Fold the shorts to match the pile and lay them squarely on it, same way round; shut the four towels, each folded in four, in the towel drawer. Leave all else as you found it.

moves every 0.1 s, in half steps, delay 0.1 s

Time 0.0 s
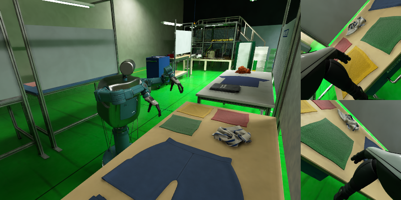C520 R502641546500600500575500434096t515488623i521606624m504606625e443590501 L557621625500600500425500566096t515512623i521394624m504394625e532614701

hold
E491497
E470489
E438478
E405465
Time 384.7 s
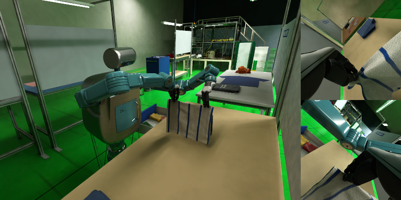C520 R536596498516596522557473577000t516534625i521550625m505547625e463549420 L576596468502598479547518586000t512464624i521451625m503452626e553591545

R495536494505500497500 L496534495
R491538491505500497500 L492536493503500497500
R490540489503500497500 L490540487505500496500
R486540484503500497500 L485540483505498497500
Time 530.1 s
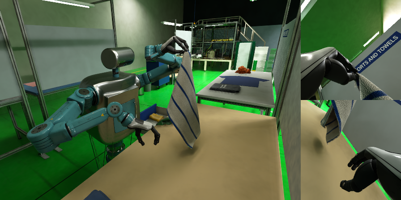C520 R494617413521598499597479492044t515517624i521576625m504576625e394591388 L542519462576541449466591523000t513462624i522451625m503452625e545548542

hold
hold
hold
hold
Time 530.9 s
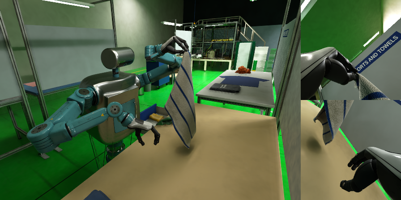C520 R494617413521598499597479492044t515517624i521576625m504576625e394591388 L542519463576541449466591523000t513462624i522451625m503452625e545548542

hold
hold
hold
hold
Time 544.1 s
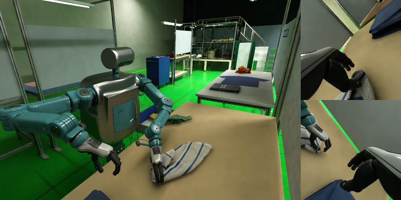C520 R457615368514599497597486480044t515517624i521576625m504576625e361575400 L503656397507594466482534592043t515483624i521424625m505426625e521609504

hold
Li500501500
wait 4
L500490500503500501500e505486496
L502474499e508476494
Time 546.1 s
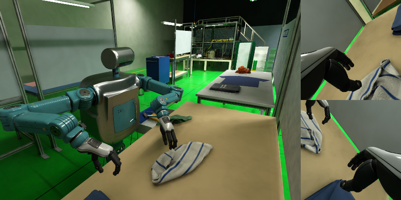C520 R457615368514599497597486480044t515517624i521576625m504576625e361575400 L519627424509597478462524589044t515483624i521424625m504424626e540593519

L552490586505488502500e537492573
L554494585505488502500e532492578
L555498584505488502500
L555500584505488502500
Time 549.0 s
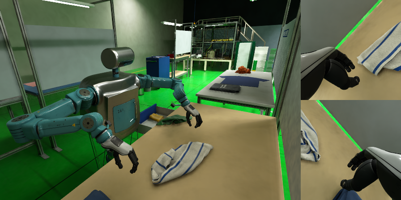C520 R474623380508600497591491459041t515519624i521575625m504575625e375585392 L565638485505600496423507563024t516471623i521433624m504431625e549592576

R565554544503530505500 L501534469504482503500
R563558541504532505500 L502536471504482503500
R560564538504532505500 L501538473501484502500m500499500
R554568534502530504500 L501540475501486502500
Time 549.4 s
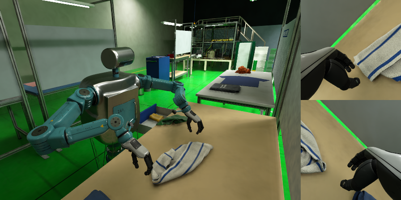C520 R488634389503600498579496439041t515519625i521575625m504575625e395596388 L565646478503600499415503553030t515475624i521431625m504431625e550596565

R545568530502526504500 L501540479502488504500
R538566524503522501500 L500538482502490504500
R528556518503518501500 L500532487501492502500
R519544513501512502500 L500524491
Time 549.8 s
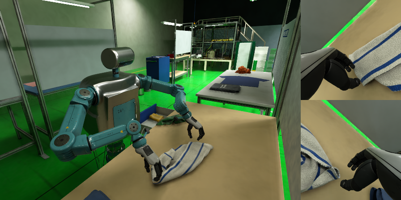C520 R498648395501600500566499425041t515519625i521575625m504575625e411606391 L565654474501600500411501545031t515476624i521431625m504430625e549601558

R510522506 L500512496500498500500
R504508503500502500500
hold
hold
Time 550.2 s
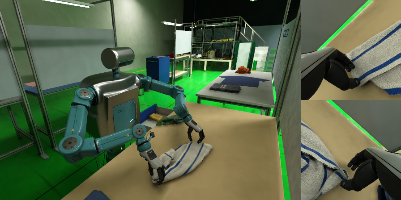C520 R500654397500600500561500421041t515519625i521575625m504575625e415610393 L565657472500600500410500543031t515476624i521431625m504430625e549603556

hold
R500504500e501494497 L500502500
R500508500 L500506500
R500510500 L500508500
R501510502 L500508500e502496499
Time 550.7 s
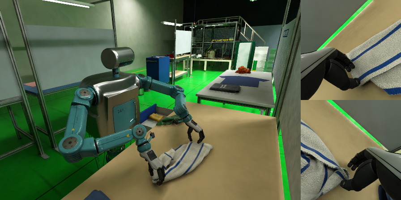C520 R500655397500600500561500421041t515519625i521575625m504575625e415609393 L565658472501600500410500543031t515476624i521431625m504430625e549603556

R501512502 L500510500
R501512502 L500510500
R501512502 L498510501
R503512501 L498510501
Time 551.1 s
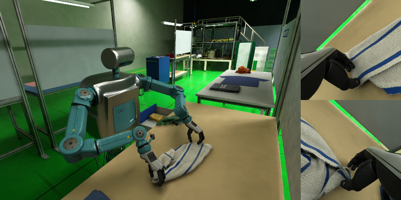C520 R501657397500600500561500421041t515519625i521575625m504575625e415610394 L565660472501600500410500543031t515476624i521430625m504430625e549603556

R503512501 L500510500501498502500
R501510502 L500512500
R500498500 L498500501500500500500
R499494498
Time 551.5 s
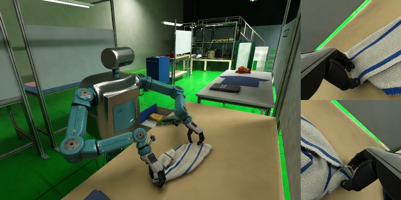C520 R501659398500600500561500421041t515519625i521575625m504575625e415611394 L565661472501600500409501542031t515476624i521431625m504430625e548604556

hold
hold
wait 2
Rt500505500i500496500m500496500 L501502502501500502500
Rt500506500i500495500
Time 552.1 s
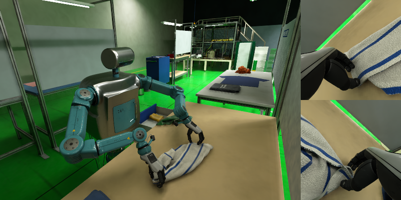C520 R501659398500600500561500421041t515519625i521575625m504575625e415611394 L565660472501600500409501542031t515476624i521430625m504430625e548604556

Rt500506500i500495500m500496500 Li501500501
Rt500505500i500495500m500496500 L498502501
Rt500505500i500495500m500496500
Rt500505500i500495500m500496500 L500502500
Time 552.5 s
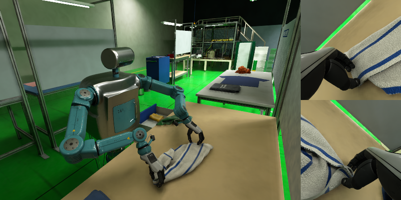C520 R501659398500600500561500421030t515525625i521569625m504570625e415611394 L565660472500600500409501542031t515476624i522430626m504430625e548604556

R500500500t500505500i500495500m500496500
Rt500505500i500495500m500496500 Li499500499
Rt500505500i500495500m500496500
Rt500505500i500495500m500496500
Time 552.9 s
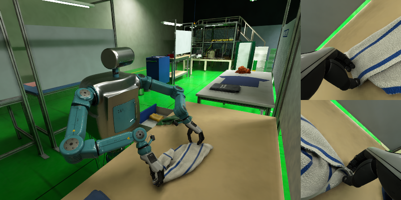C520 R501659398500600500561500421018t515531625i521563625m504565625e415611394 L565660472500600500409501542031t515476624i522430626m504430625e548604556

Rt500505500i500495500m500496501
Rt500505500i500495500m500496501
Rt500505500i500494500m500495500
Rt500506500i500494500m500494500
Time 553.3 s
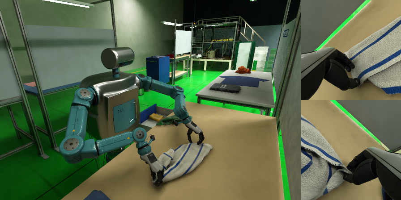C520 R501659398500600500561500421007t516537625i521557626m504560626e415611394 L565660472500600500409500542031t515476624i521430625m504430625e548604556

Rt499507499i500493499m500494499
Ri500491498m500493499
Rt500504499i500495499m500493499
Rm500493499
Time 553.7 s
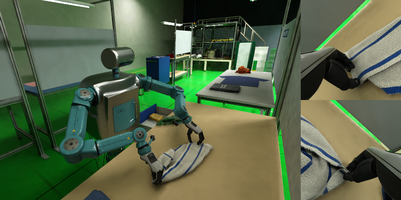C520 R501659398500600500561500421003t515537626i522554627m504556626e415611394 L565660472500600500409500542031t515476624i521430625m504430625e548604556

Rm500492498
Rt501518494i498488495m500494496 Li500500501
Rt502533487i497479491m501490494
Rt505544477i496471485m501486491
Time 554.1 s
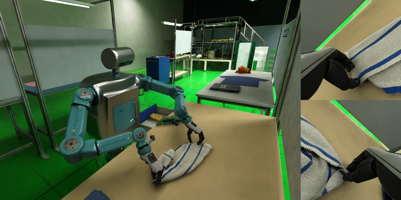C520 R501659398500600500561500421002t515536626i521552626m504553627e415611394 L565660472500600500409500542031t515476624i521430626m504430625e548604556

Rt505544476m501484491
Li501501500
hold
hold
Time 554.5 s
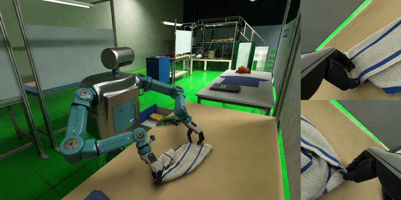C520 R501659398500600500561500421000t516538626i522551626m507553627e415611394 L565660472500600500409500542031t515476624i522430626m504430625e548604556

Li500500499
hold
hold
Li499500500
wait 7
Li500501500
hold
hold
Li500501501
L500504500
L500506500
hold
L498508501
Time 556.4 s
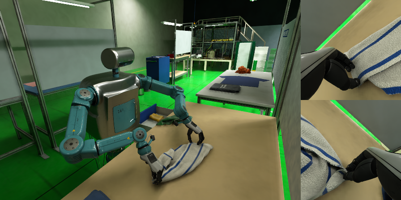C520 R501659398500600500561500421000t516538626i522551626m507553627e415611394 L565660472501600500409501542031t515476624i521431626m504430625e548604556

hold
Li501500499
hold
Li500500499
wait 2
Lt500496500i500503501m500504500
Lm500505500
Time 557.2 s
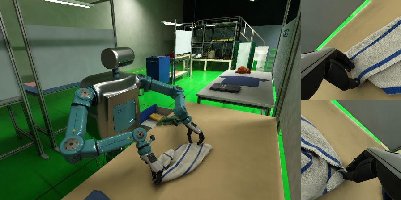C520 R501659398500600500561500421000t516538626i522551626m507553627e415611394 L565661472501600499409501542031t515476624i521430625m504430625e548604556

Lt500496500i500504500m500505500
L498508501t500497500i500506500m500505500
Lt500497500i500506500m500505500
Lt500497500i500505500m500505500
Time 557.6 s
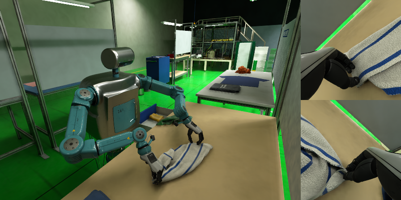C520 R501659398500600500561500421000t516538626i522551626m507553627e415611394 L565661472501600499409501542022t515472624i521433626m504436625e548604556

Lt500497501i500507500m500505500
Lt500497501i500506500m500505500
Lt500496500i500507500m500505500
Lt500494500i500507500m500505500
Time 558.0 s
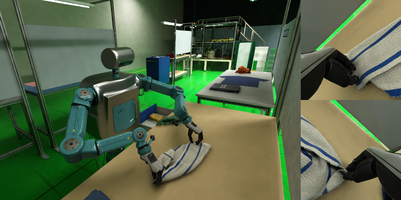C520 R501659398500600500561500421000t516538626i522551626m507553627e415611394 L565660472501600499409501542013t515468625i521439626m504443626e548604556

Lt500494500i500508500m500505500
Lt500494500i500508499m500506500
Lt500494500i500509498m500506500
Lt500493500
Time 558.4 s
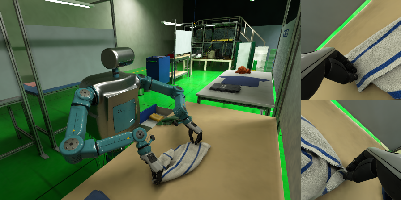C520 R501659398500600500561500421000t516538626i522551626m507553627e415611394 L565660472501600499409501542000t515462625i521446627m504449626e548604556

Lt500493499
L498506501
Lt502485494i498510496m500506497
Lt503472487i497519491m501510494
Lt506461477i496526485m502514491
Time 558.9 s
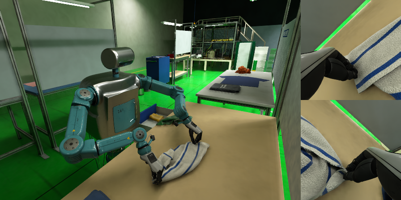C520 R501659398500600500561500421000t516538626i522551626m507553627e415611394 L565661472500600500409501542000t514457625i521452625m503453626e548604556

L499508503t507463478
hold
Lt507466480
hold
hold
L500508500i496522487
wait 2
